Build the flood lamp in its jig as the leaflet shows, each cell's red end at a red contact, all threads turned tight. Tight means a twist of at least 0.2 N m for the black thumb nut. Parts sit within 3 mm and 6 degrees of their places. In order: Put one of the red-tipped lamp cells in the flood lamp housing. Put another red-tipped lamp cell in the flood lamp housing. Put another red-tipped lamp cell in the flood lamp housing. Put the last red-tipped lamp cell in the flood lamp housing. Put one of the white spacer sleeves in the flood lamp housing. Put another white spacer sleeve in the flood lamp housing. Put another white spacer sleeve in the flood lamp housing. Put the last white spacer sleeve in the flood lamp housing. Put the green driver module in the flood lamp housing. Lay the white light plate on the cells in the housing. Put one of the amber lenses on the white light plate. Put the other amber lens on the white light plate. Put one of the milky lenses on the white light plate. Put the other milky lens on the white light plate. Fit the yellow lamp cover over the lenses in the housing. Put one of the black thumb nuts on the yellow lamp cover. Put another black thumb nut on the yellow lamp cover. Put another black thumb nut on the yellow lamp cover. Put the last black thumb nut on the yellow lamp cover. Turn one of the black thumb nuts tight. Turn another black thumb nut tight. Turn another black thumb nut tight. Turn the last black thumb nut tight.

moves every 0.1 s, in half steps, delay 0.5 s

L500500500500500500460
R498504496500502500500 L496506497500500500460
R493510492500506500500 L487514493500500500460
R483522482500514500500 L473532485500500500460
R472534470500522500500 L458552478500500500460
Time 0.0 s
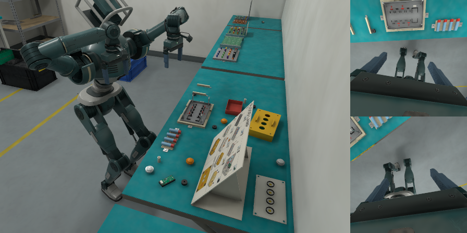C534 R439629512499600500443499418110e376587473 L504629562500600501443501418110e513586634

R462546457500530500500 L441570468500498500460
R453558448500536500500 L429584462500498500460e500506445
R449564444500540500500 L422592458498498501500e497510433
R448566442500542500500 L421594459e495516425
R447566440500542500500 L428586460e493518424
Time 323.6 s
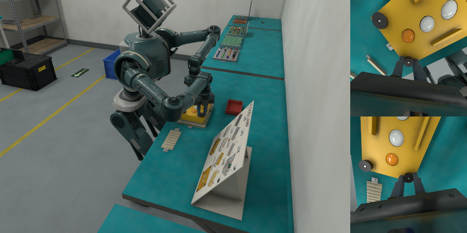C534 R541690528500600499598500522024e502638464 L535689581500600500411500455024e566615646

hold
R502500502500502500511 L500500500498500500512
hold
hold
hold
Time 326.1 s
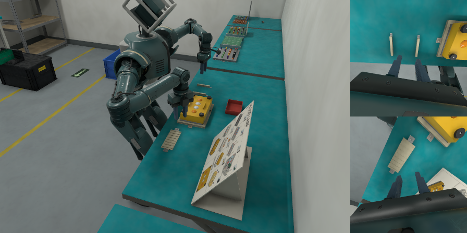C534 R511669491501600500587499550036e454625445 L552669624500600499455499411036e533617695

hold
hold
hold
hold
hold
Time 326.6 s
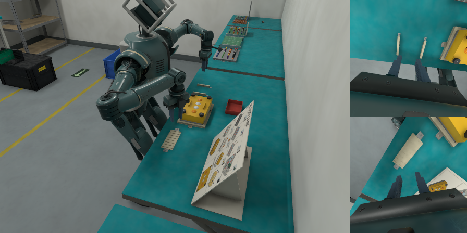C534 R507667487500600500583500556036e445623445 L555668629500600499461499408036e527619699

hold
hold
hold
hold
hold
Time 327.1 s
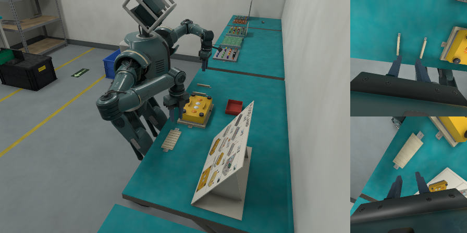C534 R507667487500600500583500556036e445623445 L555668629500600499461499408036e527619699

hold
hold
hold
hold
hold
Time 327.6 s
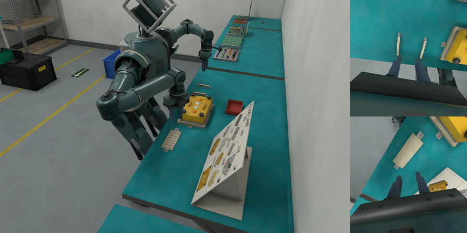C534 R507667487500600500583500556036e445623445 L555668629500600499461499408036e527619699

done
